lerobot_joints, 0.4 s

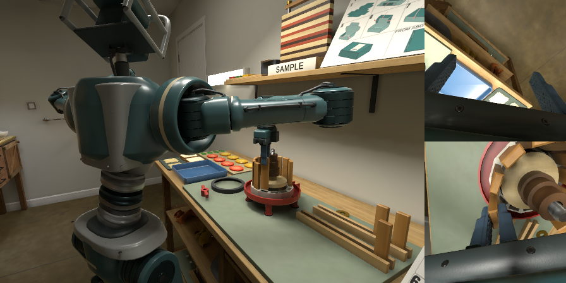R joints 96 60 -95 114 -87 89 -35, 415 -260 219, 0 0 -100, 100 -2 0, 11. L joints 145 84 -116 125 -69 110 -137, 302 359 353, 0 0 -100, 0 100 0, 110. Torso joints 490. Base. Camera -351 -561 461, 80 56 -20, 57 -82 -2
{"right_j1.pos": 96.1, "right_j2.pos": 60.3, "right_j3.pos": -94.9, "right_j4.pos": 113.8, "right_j5.pos": -87.1, "right_j6.pos": 89.4, "right_j7.pos": -35.5, "right_grip.pos": 10, "left_j1.pos": 145.4, "left_j2.pos": 84.2, "left_j3.pos": -116.5, "left_j4.pos": 124.6, "left_j5.pos": -68.6, "left_j6.pos": 110.3, "left_j7.pos": -136.9, "left_grip.pos": 100, "t1.pos": 489.5, "forward.pos": 0.0, "left.pos": 0.0, "turn_left.pos": 0.0}

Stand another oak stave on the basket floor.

{"right_j1.pos": 94.9, "right_j2.pos": 60.3, "right_j3.pos": -95.4, "right_j4.pos": 113.7, "right_j5.pos": -88.3, "right_j6.pos": 88.2, "right_j7.pos": -35.8, "right_grip.pos": 0, "left_j1.pos": 145.4, "left_j2.pos": 84.2, "left_j3.pos": -116.5, "left_j4.pos": 124.6, "left_j5.pos": -68.6, "left_j6.pos": 110.3, "left_j7.pos": -136.9, "left_grip.pos": 100, "t1.pos": 489.5, "forward.pos": 0.0, "left.pos": 0.1, "turn_left.pos": 0.0}
